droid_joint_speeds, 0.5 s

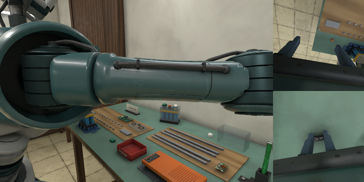R joints 88 49 -109 51 -89 67 -117, 577 -509 15, 11 -18 -98, -86 -51 0, 27. L joints 83 94 -75 108 -87 97 -166, 339 491 153, 0 1 -100, 1 -100 -1, 96. Torso joints 345. Base. Camera -16 -528 347, 61 76 -21, 78 -63 -3

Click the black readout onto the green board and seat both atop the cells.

[0.35, 0.00, -0.11, 0.27, -0.01, 0.35, 0.72, 0.83, 0.00, 0.00, 0.00, 0.00, 0.00, 0.00, 0.00, 0.13, 0.000, 0.000, 0.000, 0.000]
